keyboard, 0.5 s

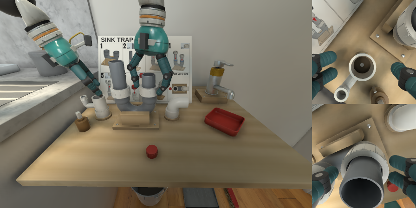R -22 123 314, -9 100 0, 92 8 -38, 63, tips 0 -41 145, 12 39 146, -12 39 146. L -200 139 341, 35 91 23, 57 -1 -82, 68, tips 0 43 145, 12 -42 146, -12 -42 146. Base. Head 1 31. Camera 256, 0 51 86, 100 0 0

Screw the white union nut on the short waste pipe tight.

R> s1 i6 q63
